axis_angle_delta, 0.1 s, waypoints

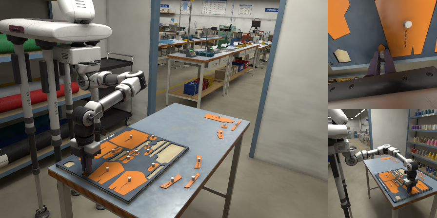R 631 -384 39, -1 1 -100, 100 9 -1, 11. Base. Camera 1305 -954 622, -48 81 -35, 85 53 6

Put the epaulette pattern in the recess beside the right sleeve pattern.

position: 0.0 0.0 -0.1; gripper: 0.0
base: 0.0 0.0 0.0
